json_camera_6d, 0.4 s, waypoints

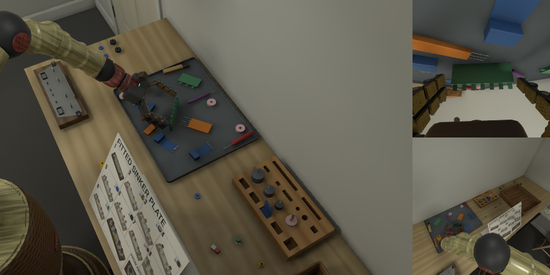R -125 -97 1484, 78 46 42, 17 -80 58, 132. Base. Camera 1196, -1 -58 -81
{"arm": {"position": [-0.125, -0.097, 1.484], "rotation": [-0.601, 0.381, 0.703, 0.168, -0.800, 0.576], "gripper": 0.132}, "base": [0.000, 0.000, 0.000]}

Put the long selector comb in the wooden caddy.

{"arm": {"position": [-0.125, -0.098, 1.483], "rotation": [-0.912, 0.090, 0.401, 0.172, -0.803, 0.570], "gripper": 0.132}, "base": [0.000, 0.000, 0.000]}
